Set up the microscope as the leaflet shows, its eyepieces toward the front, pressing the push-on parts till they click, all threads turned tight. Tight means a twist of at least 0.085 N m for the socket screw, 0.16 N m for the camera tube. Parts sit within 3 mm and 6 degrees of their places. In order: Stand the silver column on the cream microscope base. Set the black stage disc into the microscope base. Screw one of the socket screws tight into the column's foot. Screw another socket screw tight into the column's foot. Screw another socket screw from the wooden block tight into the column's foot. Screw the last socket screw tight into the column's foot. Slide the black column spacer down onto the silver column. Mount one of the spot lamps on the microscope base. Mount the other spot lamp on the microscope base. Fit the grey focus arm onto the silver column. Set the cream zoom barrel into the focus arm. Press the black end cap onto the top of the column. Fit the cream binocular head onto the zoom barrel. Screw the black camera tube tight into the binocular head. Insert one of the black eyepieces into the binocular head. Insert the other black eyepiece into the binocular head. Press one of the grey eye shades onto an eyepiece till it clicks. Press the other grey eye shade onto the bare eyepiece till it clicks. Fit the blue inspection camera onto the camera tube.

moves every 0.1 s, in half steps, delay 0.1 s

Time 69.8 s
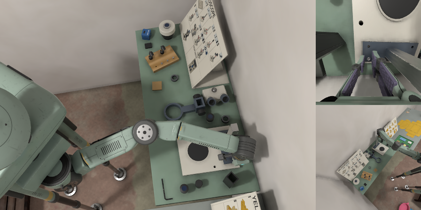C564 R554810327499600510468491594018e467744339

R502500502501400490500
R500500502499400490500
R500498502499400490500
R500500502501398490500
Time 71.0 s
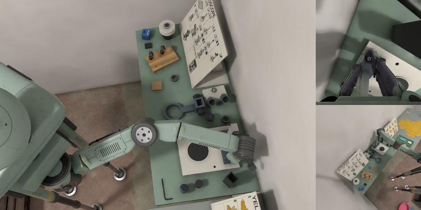C564 R554810328499600509421505439018e466741337

R502500500500500500489
hold
R500500500
hold
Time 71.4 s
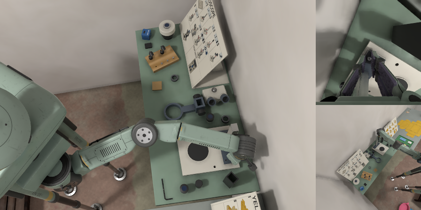C564 R554810327499600509421505439007e466742337

hold
hold
R500498502500506500500
R500500502500540504497
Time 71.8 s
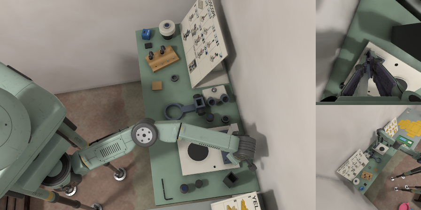C564 R555810327499600509420504441006e466741337

R502500502500578506500e502498498
R502500502500596508500
R502500502500602508500
R502500500501602510500
